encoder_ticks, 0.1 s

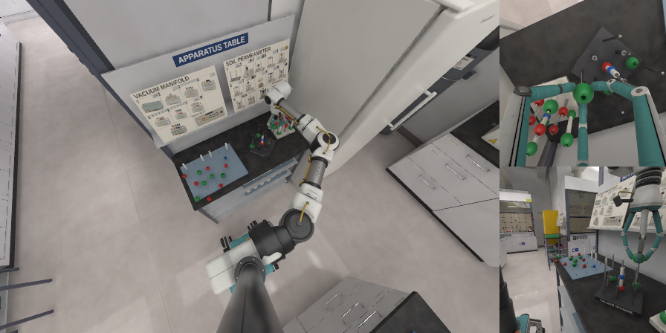R joints 88 58 -85 74 87 -92 -27, 627 -518 204, 1 0 -100, 73 68 0, 29, tips 0 -19 199, 18 11 199, -19 11 199. Torso joints 454. Base. Camera 36 -39 1108, 39 -19 -90, -45 -89 0
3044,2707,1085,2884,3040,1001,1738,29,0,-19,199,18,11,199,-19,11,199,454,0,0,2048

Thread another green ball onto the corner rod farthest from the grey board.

3026,2719,1089,2895,3044,1026,1737,14,0,-9,196,5,3,194,-3,2,194,454,0,0,2048
